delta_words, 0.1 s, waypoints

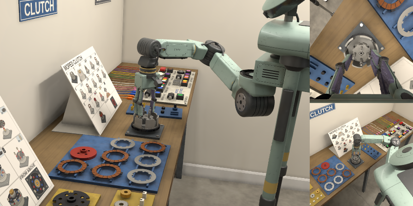R -6 512 1426, 0 100 0, -81 0 -59, 52. Base. Camera 1426, 2 32 95, 100 -6 0

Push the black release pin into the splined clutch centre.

R up 2 tipaway 0 open 1 B501500500
